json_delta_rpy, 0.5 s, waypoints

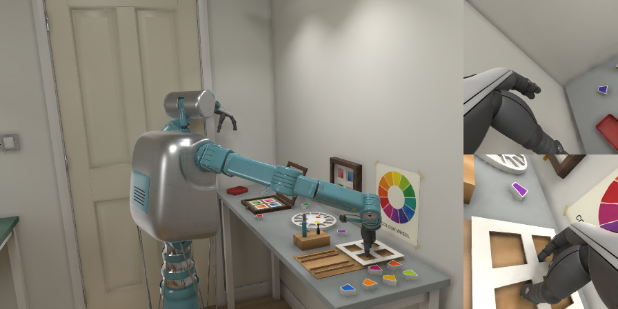R 453 -643 19, 0 0 -100, 88 47 0, 29, tips 15 17 125, 15 77 125, 6 43 75. L 550 380 373, 0 0 -100, -100 0 0, 96, tips 15 12 123, 21 -106 124, 4 -106 125. Base. Camera -629 -1401 622, 55 81 -18, 82 -57 -5

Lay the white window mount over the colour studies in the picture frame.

{"right": {"position": {"x": -0.2, "y": -0.1, "z": 0.1}, "grip": 0.05, "thumb": {"thumb_x": 0.0, "thumb_y": 13.1, "thumb_z": -1.2}, "index": {"index_x": -0.1, "index_y": -11.2, "index_z": -0.6}, "middle": {"middle_x": 0.1, "middle_y": 0.0, "middle_z": -4.1}}, "left": {"position": {"x": 0.0, "y": 0.2, "z": 0.2}}, "base": {"forward": 0.0, "left": -0.2, "turn_left": 0.0}}
